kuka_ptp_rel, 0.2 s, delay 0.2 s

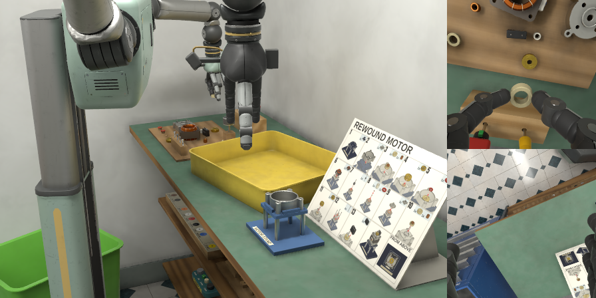R joints 7 133 -14 105 -73 40 13, 361 -558 1228, 0 0 -100, 0 100 0, 126, tips 0 -75 145, 23 74 147, 0 74 147, -23 74 147. L joints 95 97 -103 68 -82 2 -2, 288 751 973, 0 1 -100, -45 89 1, 20, tips 0 20 145, 23 -84 142, 0 -19 146, -23 -91 139. Torso joints 814. Base. Camera 329 -1548 1528, 0 95 -32, 100 0 -3

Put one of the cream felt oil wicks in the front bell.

L: PTP_REL {A1 -0.93, A2 -2.67, A3 0.61, A4 6.90, A5 0.50, A6 -0.63, A7 8.77}
L: GRIP(5.4)
